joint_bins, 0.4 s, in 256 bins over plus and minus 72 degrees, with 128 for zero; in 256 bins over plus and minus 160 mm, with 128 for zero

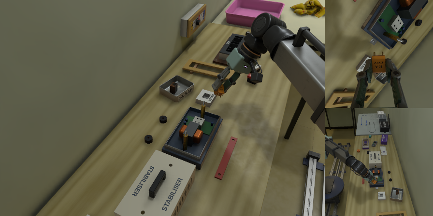R joints 52 96 175 175 28 -91 -3, 644 -580 127, 42 23 -88, 63 63 46, 26. Torso joints 552. Camera 488 101 639, 37 -65 -67, -88 -47 -3

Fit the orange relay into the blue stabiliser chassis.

125 129 102 102 138 144 106 1 128
